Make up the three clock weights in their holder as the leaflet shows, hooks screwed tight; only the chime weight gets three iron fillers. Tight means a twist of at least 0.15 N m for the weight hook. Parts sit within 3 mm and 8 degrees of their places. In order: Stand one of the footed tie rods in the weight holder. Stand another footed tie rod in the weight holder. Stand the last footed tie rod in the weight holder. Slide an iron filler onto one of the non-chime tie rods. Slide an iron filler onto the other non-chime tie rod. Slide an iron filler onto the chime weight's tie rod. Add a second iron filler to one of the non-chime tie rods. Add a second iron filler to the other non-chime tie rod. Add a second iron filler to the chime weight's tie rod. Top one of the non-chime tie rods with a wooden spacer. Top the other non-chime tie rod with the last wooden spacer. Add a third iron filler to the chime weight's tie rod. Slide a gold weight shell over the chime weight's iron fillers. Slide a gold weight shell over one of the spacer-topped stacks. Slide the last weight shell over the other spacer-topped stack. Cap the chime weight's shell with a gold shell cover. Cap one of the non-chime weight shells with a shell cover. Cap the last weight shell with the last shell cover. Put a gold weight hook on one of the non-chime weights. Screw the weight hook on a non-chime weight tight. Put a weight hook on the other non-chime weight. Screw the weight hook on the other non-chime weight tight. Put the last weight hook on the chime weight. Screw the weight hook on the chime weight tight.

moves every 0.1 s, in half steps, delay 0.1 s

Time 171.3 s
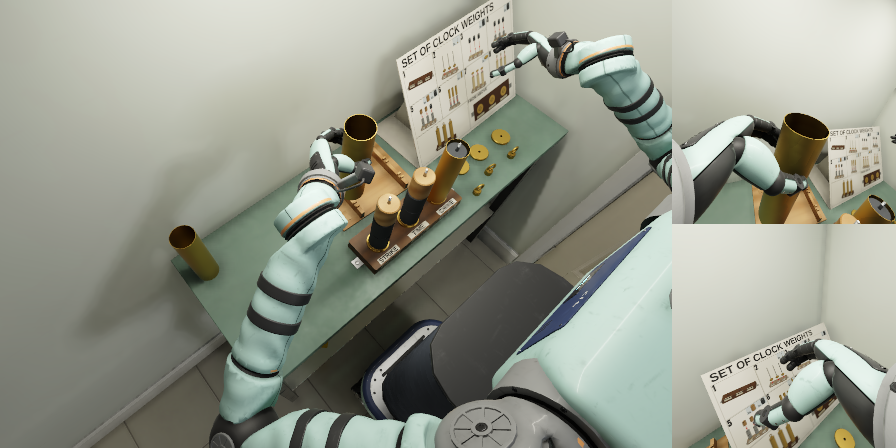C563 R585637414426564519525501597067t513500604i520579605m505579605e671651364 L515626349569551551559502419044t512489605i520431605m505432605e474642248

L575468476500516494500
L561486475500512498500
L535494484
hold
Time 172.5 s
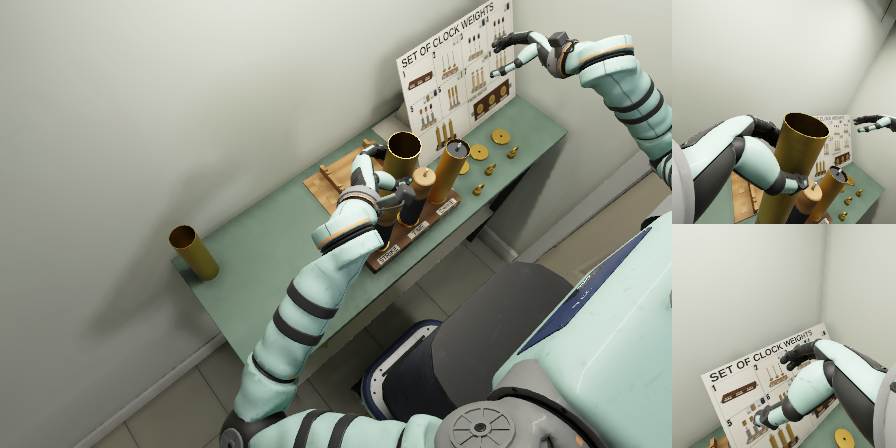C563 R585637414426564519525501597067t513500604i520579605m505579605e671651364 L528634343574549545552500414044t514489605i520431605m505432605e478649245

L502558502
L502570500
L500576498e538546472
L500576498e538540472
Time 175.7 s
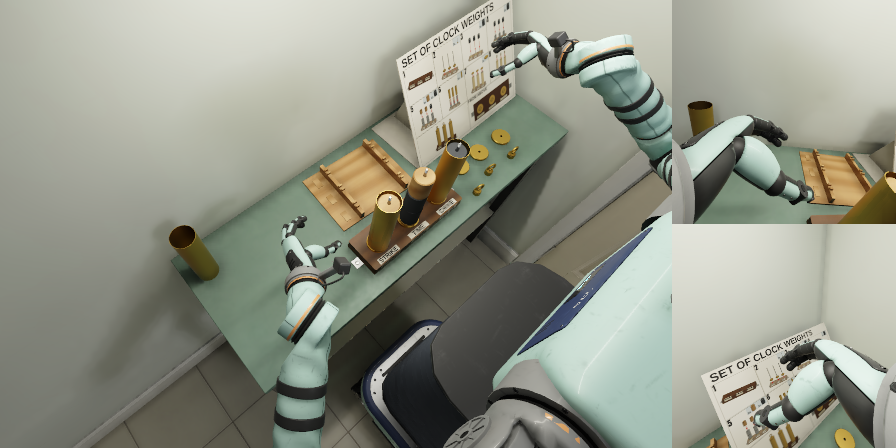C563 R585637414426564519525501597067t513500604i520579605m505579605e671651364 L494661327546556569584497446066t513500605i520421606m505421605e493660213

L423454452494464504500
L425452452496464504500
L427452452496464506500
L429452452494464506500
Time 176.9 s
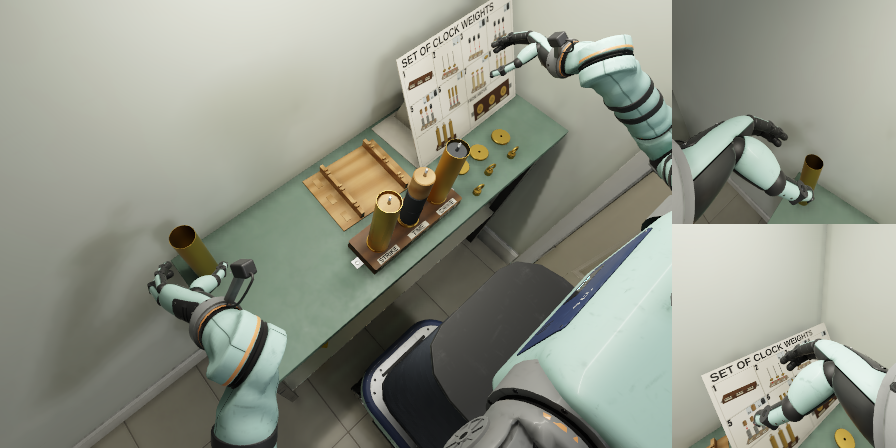C563 R585637414426564519525501597067t513500604i520579605m505579605e671651364 L452637301493564576600500509066t513500605i520421606m505421605e485645204

hold
B500505500
B500515500
B500525500
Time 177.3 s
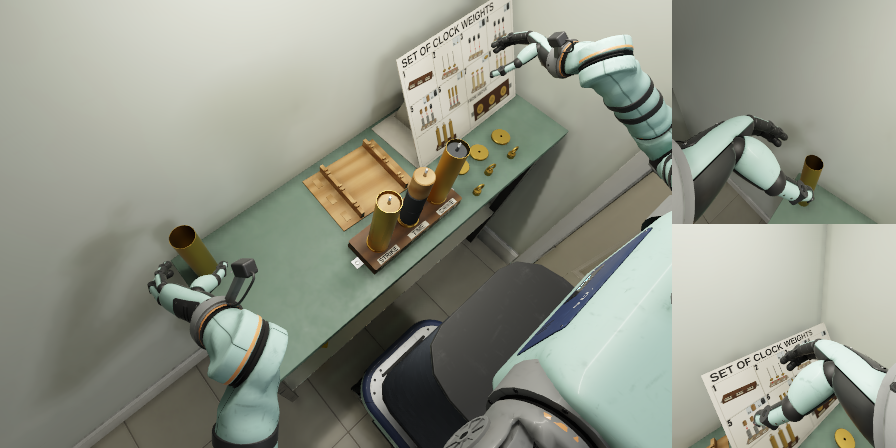C563 R585637414426564519525501597067t513500604i520579605m505579605e670651364 L452637301493564576600501509066t513500605i520421606m505421605e484645204

B500535500
L491502489 B500544500
B501552500
B501557501
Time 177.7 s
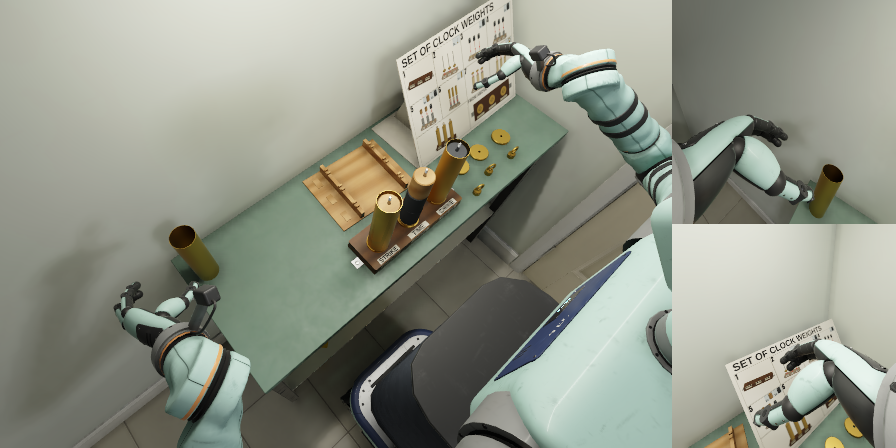C563 R571637402426564519525501597067t513500604i520579605m505579605e654651351 L437637289493564576600500509066t513500605i520421606m505421605e468645190

B500561501
B500564500
B500566500
B500565500
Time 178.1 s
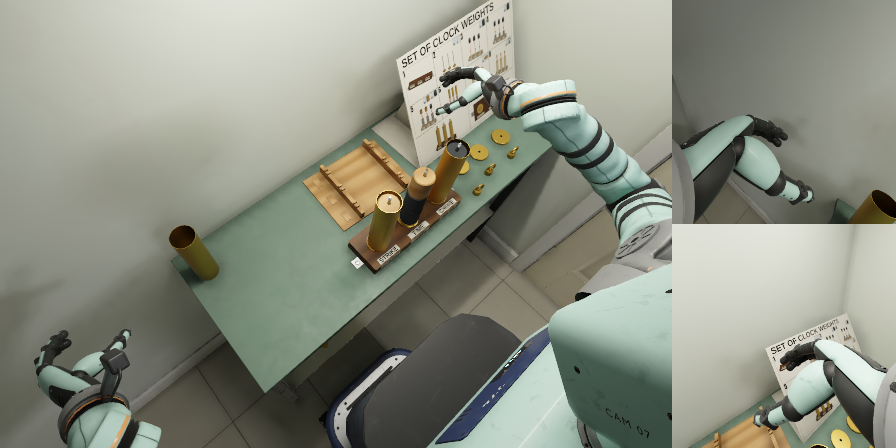C563 R553637387426564519525501597067t513500604i520579605m505579605e638651337 L419637274493564576600500509066t513500605i520421606m505421605e452645177

B501562500
B501557501
B500551501
B500544500
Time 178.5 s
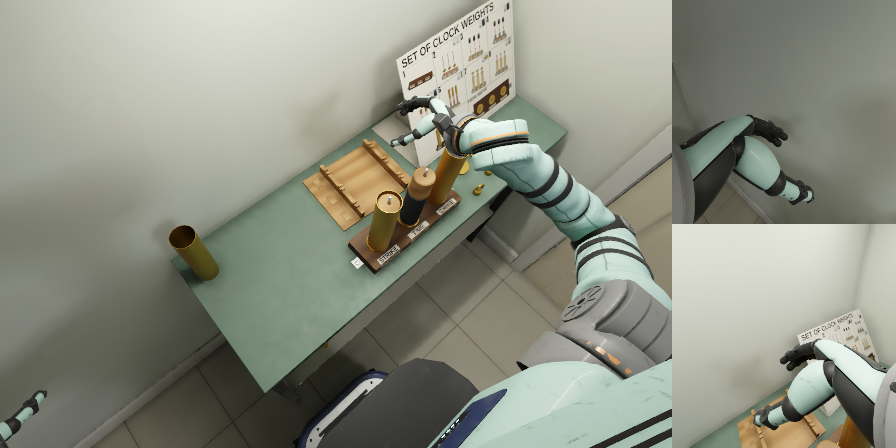C563 R528636366426565519525500597067t513500604i520579605m505579605e613651316 L394637253493564577600500509066t513500605i520421606m505421605e427645155

B500535500
B500525500
B500515500
hold
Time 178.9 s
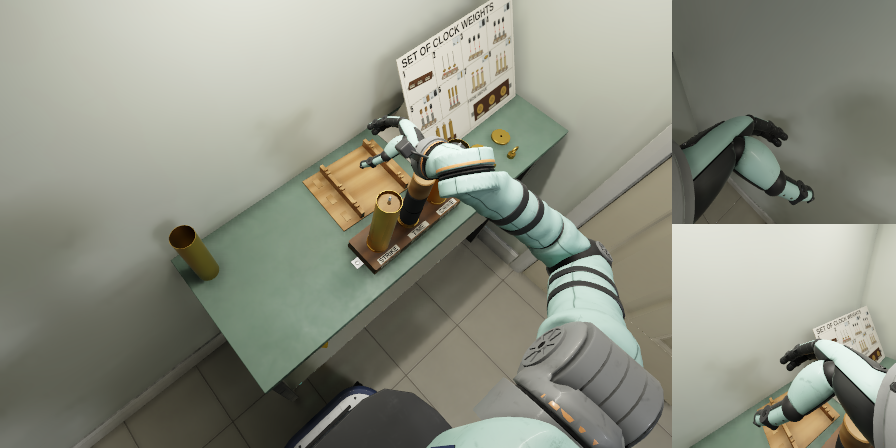C563 R518636357426565519525500597067t513500604i520579605m505579605e605651309 L385637244493564577600500509066t513500605i520421606m505421605e419645148

hold
hold
hold
hold
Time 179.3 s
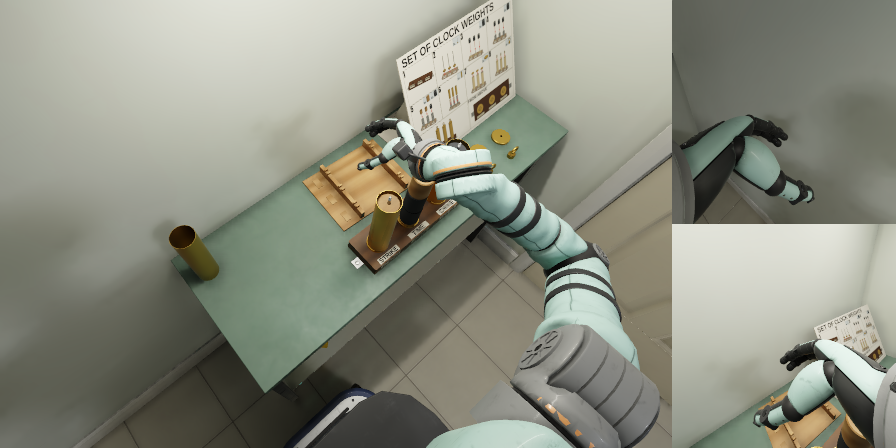C563 R518637358426564519525501597067t513500604i520579605m505579605e604651308 L385637244493564576600501509066t513500605i520421606m505421605e418645147

R467512482
R439530473502498504500
R426538468502498506500
R418544461500498506500
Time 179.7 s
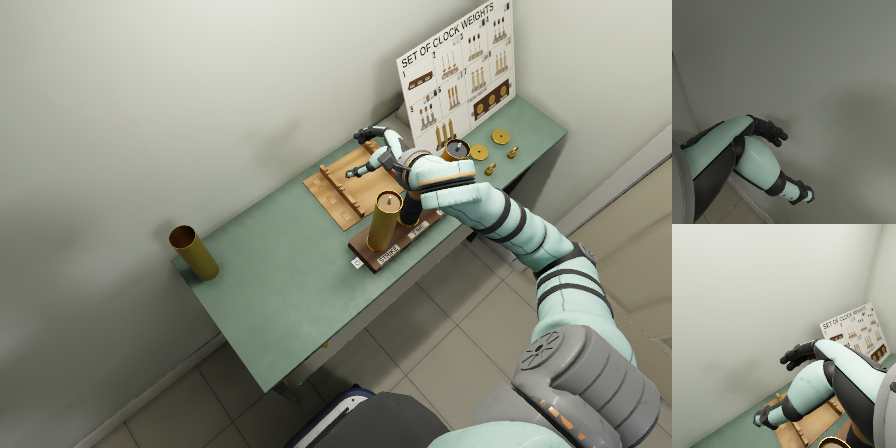C563 R511640354425563519524500597067t513500604i520579605m505579605e599654308 L384637244493564576600500509066t513500605i520421606m505421605e418645147

R414546455500498508500
R417544453502498508500
R416544455502496506500e439534482
R416546455500496506500e443526485
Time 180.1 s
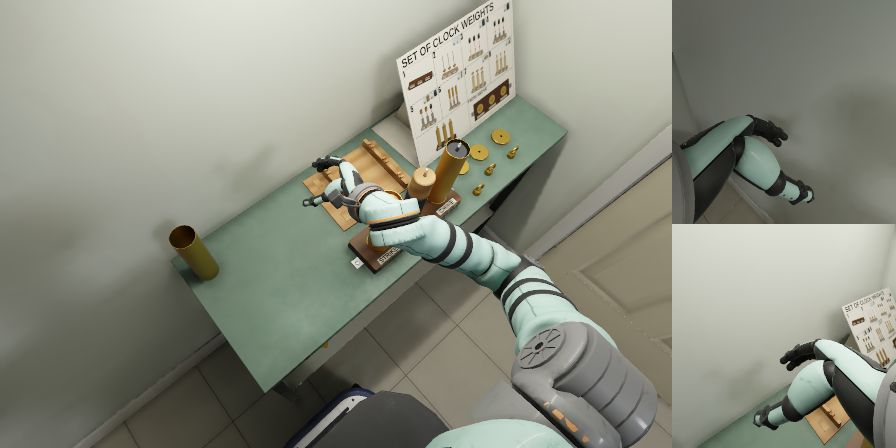C563 R492651346422559518523501597067t513500604i520579605m505579605e583665305 L384637244493564576600500509066t513500605i520421606m505421605e418645147

R416546457502496508500e443524481
R416546457502496508500e443520479
R416544459502496506500e441516481
R416544459502496506500e441512483
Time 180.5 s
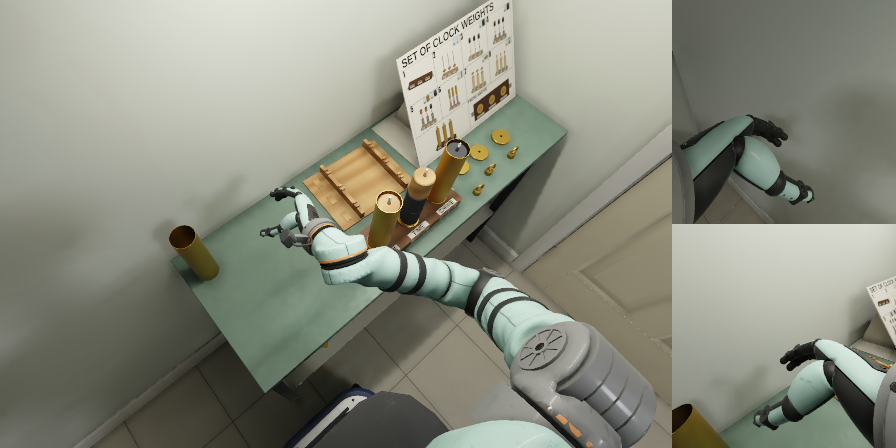C563 R472662336418555516521501598067t513500604i520579605m505579605e570670301 L384637244493564576600500509066t513500605i520421606m505421605e418645147

R416546463502496506500e441508485
R416546469502496506500e439502488
R425542482502496504500e444496493
R440534493502498504500e453498489
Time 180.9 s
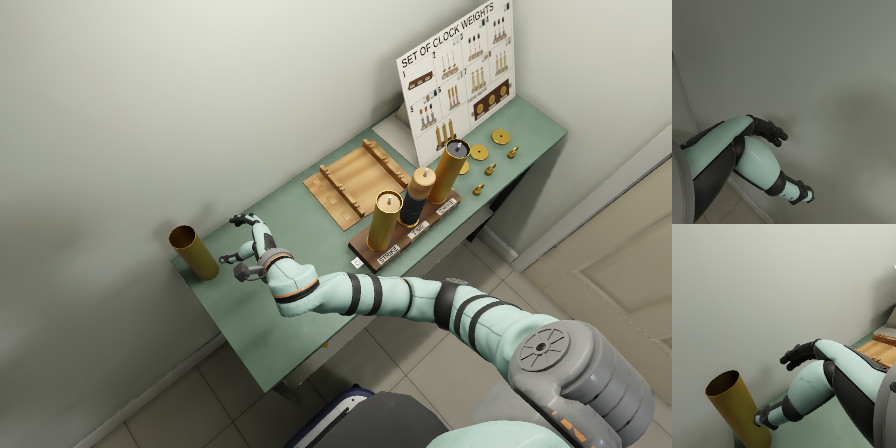C563 R452672327416552515518500598067t513500604i520579605m505579605e555672297 L384637244493564576600500509066t513500605i520421606m505421605e418645147

R468518500e473500488
hold
R506498502
hold
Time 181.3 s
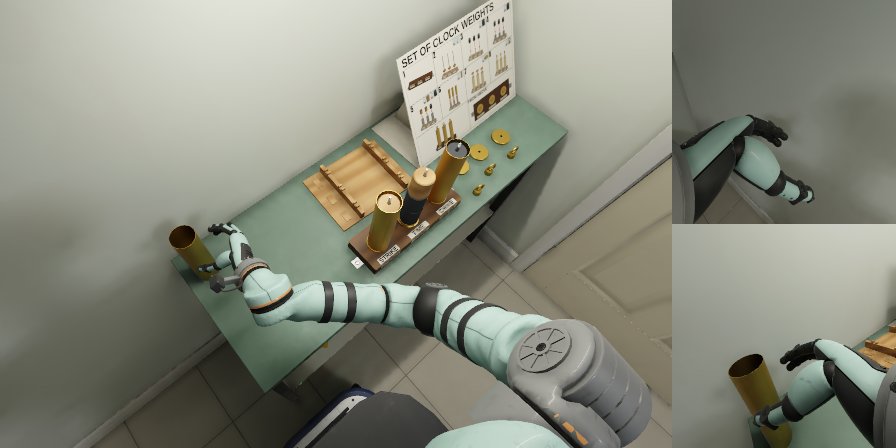C563 R443677326415550515517499599067t513500604i520579605m505579605e549672295 L384637244493564576600500509066t513500605i520421606m505421605e418645147

hold
hold
R502498502
R504498502
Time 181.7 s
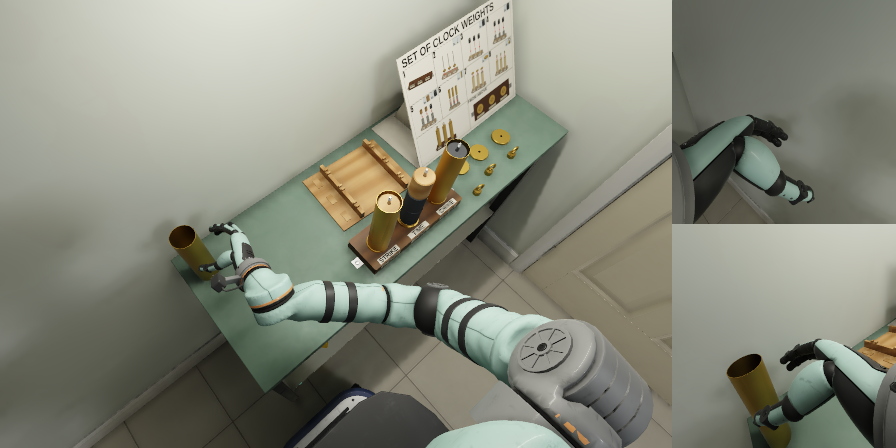C563 R443677327415550515517499599067t513500604i520579605m505579605e549672295 L384637244493564576600500509066t513500605i520421606m505421605e418645147

R504498502
hold
hold
R486510505
R469522512
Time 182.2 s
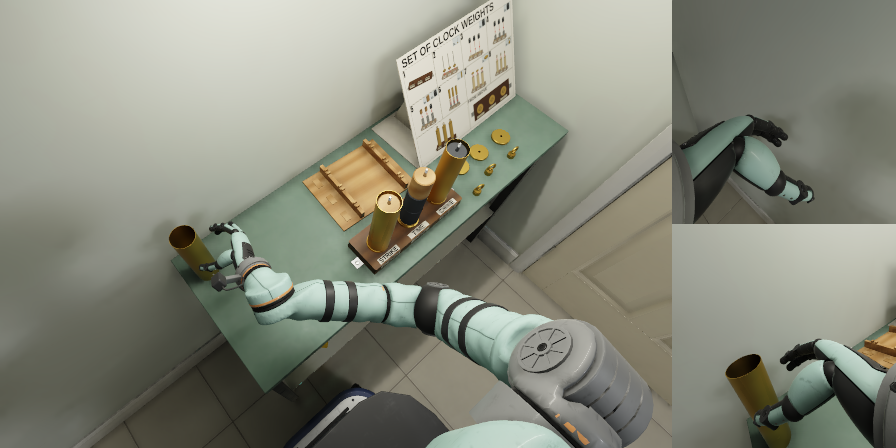C563 R443678327415550515517499599067t513500604i520579605m505579605e548671296 L384637244493564576600500509066t513500605i520421606m505421605e418645147

R463524512
R463524508498500500500t500503500i500497500m500497500
R472518506t500509500i500491500m500492500
R480510505t500512500i500488500m500488500
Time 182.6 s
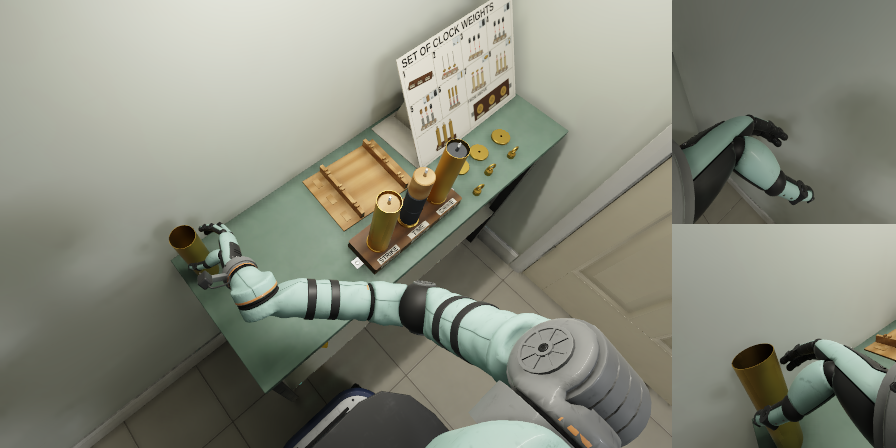C563 R434684330415550515517500599064t513501604i520577605m505578605e540669295 L384637244493564576600500509066t513500605i520421606m505421605e418645147

R492502502t500512500i500488500m500488500
Rt500503500i500499500m500499500
Rt500512499i499496500m500497499
R502498500t501523497i498491499m500492498
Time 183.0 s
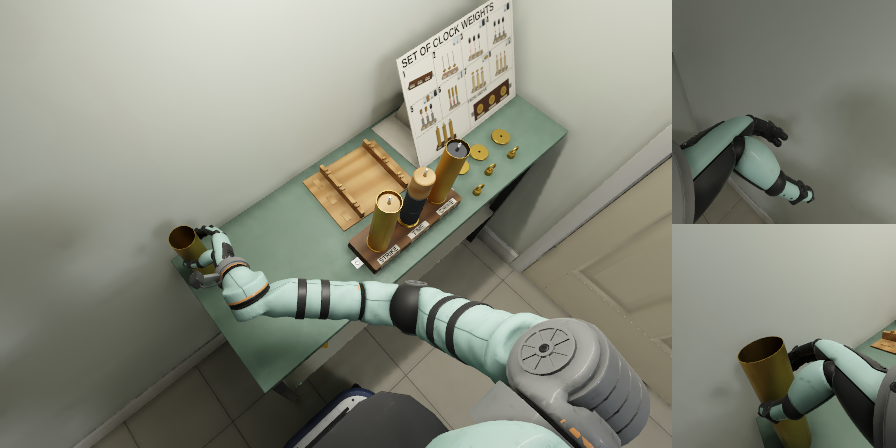C563 R432685330415550515517500599048t513508605i521568606m505569606e539669295 L384637244493564576600500509066t513500605i520421606m505421605e418645147

Rt502527495i498487498m500488497
Rt502525495i499487498
Rt502527494i499484498m500485497
hold
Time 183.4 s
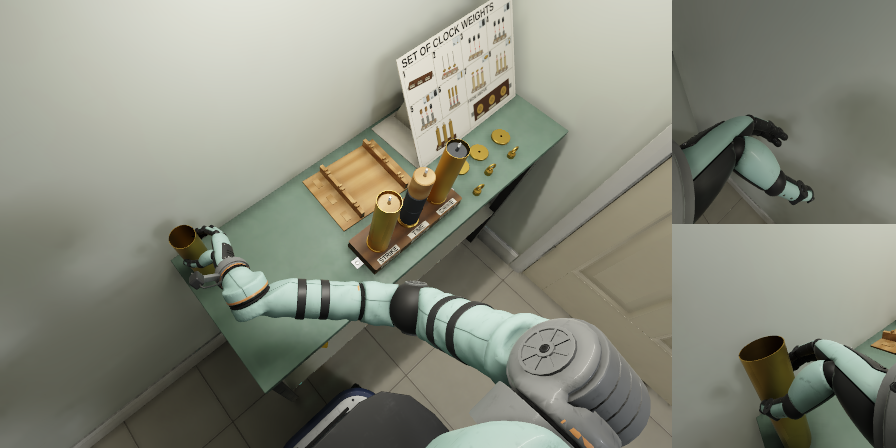C563 R432685330415550514517500599045t513510605i520568605m505568605e539669295 L384637244493564576600500509066t513500605i520421606m505421605e418645147

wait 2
R518482505e513498511
R537466512502502502500t502529493m499487497e529504512
R559452519e544518497
R577444524502504504500e556520497
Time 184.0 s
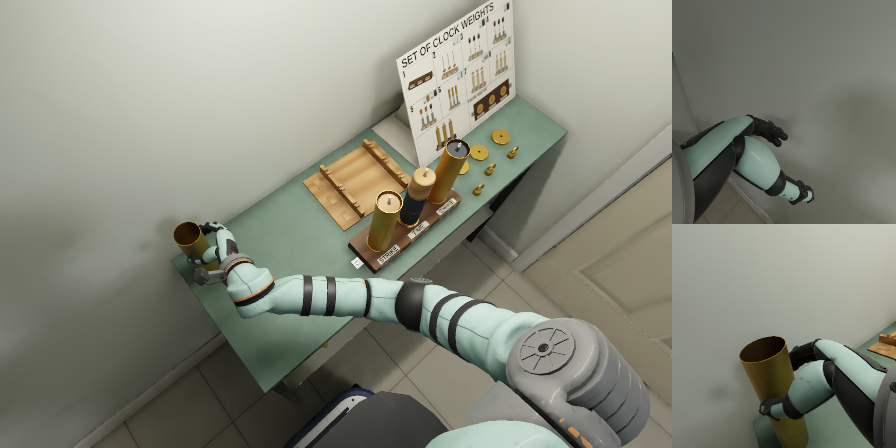C563 R436682332415550515518500598045t513510605i520568605m505568605e543669297 L384637244493564576600500509066t513500605i520421606m505421605e418645147

R584442529
R584444531504504502500
R584446531504504502500e563498516
R582446531502504504500e565492520
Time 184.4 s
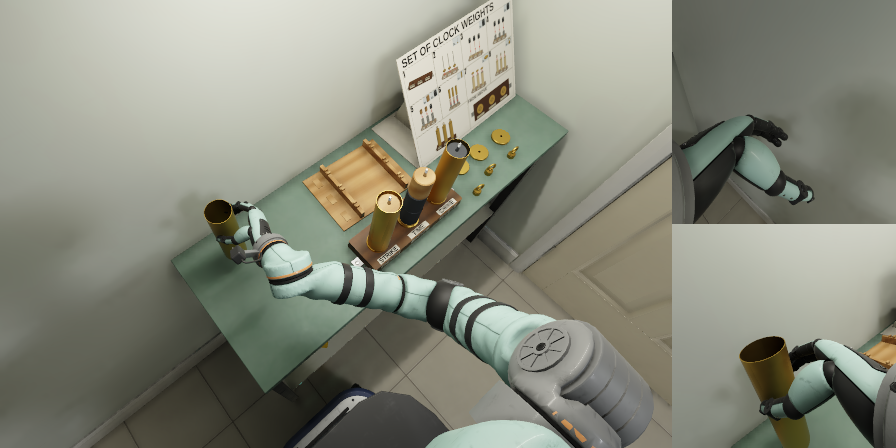C563 R453670338414548518520499598045t513511605i520568606m504568605e556672297 L384637244493564576600500509066t513500605i520421606m505421605e418645147

R584446533e563488520
R584446533502504502500e563486518
R584444533e561482518
R584444533502504502500e561480516
